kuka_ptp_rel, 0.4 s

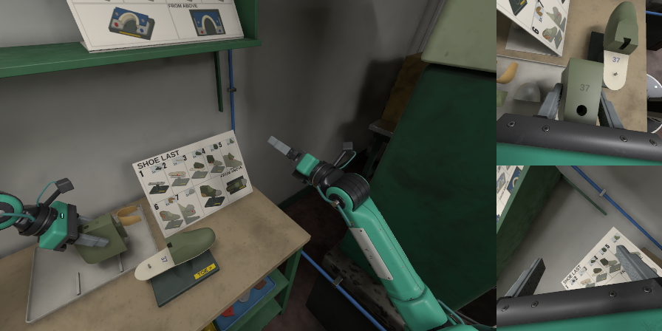R joints 12 31 -3 130 -146 38 48, 607 -242 381, 91 40 7, 34 -67 -66, 110. L joints 38 58 -34 111 -92 77 -33, 560 276 220, 19 -53 -83, -94 -34 0, 50. Torso joints 723. Base. Head -14 37. Camera 139 -20 707, 77 -20 -61, -25 -97 0

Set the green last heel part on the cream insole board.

L: PTP_REL {A1 2.75, A2 -3.77, A3 -2.94, A4 11.39, A5 -5.37, A6 2.04, A7 14.71}
L: GRIP(40.2)
